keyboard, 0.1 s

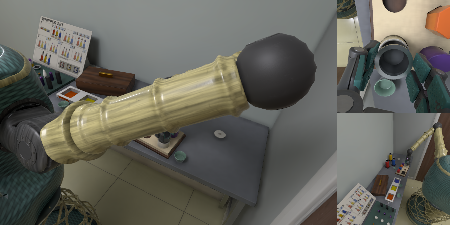R 54 666 675, 0 100 2, 72 -2 69, 54. Base. Camera 765, 7 63 77, 99 -10 0

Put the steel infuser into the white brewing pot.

> d1 f5 x11
